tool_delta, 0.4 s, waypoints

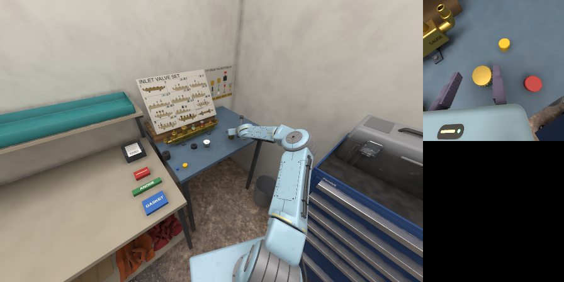R 174 573 843, -16 53 83, 98 0 19, 60. Head -13 38. Camera 1460, 0 62 78, 100 0 0

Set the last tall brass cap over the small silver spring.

R478494514500500500492 E500499
